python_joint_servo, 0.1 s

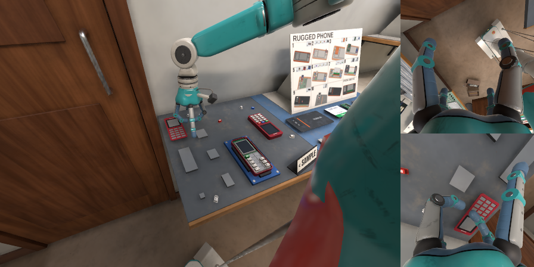R joints 49 53 -71 83 80 -69 -18, 442 -317 844, -11 8 -99, 58 82 1, 14, tips 0 -14 111, 90 0 114, 0 14 111, -94 0 111. L joints 85 54 -58 99 -81 104 -25, 453 200 1198, 0 0 -100, 0 -100 0, 126, tips 0 73 123, 73 0 123, 0 -73 123, -73 0 123. Torso joints 563. Base. Head -45 43. Camera 135 -58 1163, 52 -52 -68, -71 -71 0
right.servo_j([0.860, 0.926, -1.241, 1.440, 1.397, -1.211, -0.307])
right.gripper.move(0.014)
right.move_thumb(0.000, -0.014, 0.111)
right.move_index(0.090, 0.000, 0.114)
right.move_middle(0.000, 0.014, 0.111)
right.move_ring(-0.094, 0.000, 0.111)
left.servo_j([1.482, 0.943, -1.012, 1.735, -1.417, 1.811, -0.442])
left.gripper.move(0.126)
left.move_thumb(0.000, 0.073, 0.123)
left.move_index(0.073, 0.000, 0.123)
left.move_middle(0.000, -0.073, 0.123)
left.move_ring(-0.073, 0.000, 0.123)
torso.move(0.563)
base.move(0.000, 0.000, 0.000)
head.move(-0.784, 0.751)

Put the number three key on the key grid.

right.servo_j([0.865, 0.902, -1.238, 1.396, 1.394, -1.209, -0.266])
right.move_thumb(0.000, -0.013, 0.111)
right.move_index(0.094, 0.000, 0.111)
right.move_ring(-0.096, 0.000, 0.108)
left.servo_j([1.483, 0.942, -1.012, 1.734, -1.416, 1.811, -0.443])
